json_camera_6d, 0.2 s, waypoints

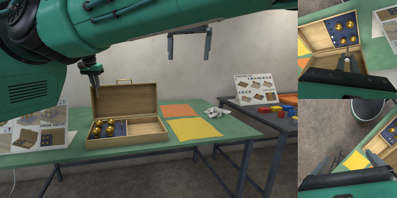R 131 -145 506, 2 95 30, -87 -14 48, 110. L -290 -72 815, 7 87 49, -97 -6 24, 16. Base. Camera 494, -2 -95 -30
{"right": {"position": [0.131, -0.145, 0.506], "rotation": [-0.497, 0.270, -0.825, -0.868, -0.136, 0.478], "gripper": 0.110}, "left": {"position": [-0.290, -0.072, 0.815], "rotation": [-0.235, 0.495, -0.836, -0.970, -0.061, 0.237], "gripper": 0.016}, "base": [0.000, 0.000, 0.000]}

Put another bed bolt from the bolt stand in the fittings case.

{"right": {"position": [0.131, -0.145, 0.507], "rotation": [-0.497, 0.270, -0.825, -0.868, -0.135, 0.478], "gripper": 0.110}, "left": {"position": [-0.250, -0.053, 0.797], "rotation": [-0.236, 0.495, -0.836, -0.969, -0.057, 0.240], "gripper": 0.010}, "base": [0.000, 0.000, 0.000]}
